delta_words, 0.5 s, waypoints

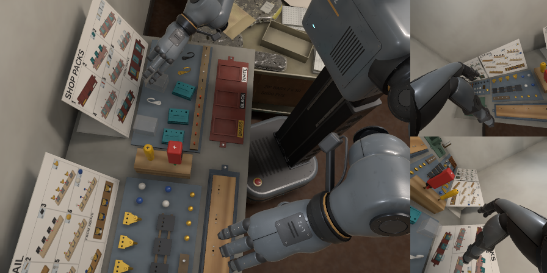R -97 819 538, -56 83 -8, -35 -32 -88, 96, tips 17 -13 122, 29 106 123, 6 107 125, -13 41 67. L 120 540 43, 0 100 0, 94 0 34, 96, tips 17 13 122, 29 -106 123, 6 -107 125, -18 -107 121. Base. Camera 1097, 5 93 36, 100 -6 0

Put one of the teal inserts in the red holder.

R right 66 down 92 away 52 tipnear 4 cw 25 tipright 30t500500500i500500500m500500500r500499500 L right 0 B500500500
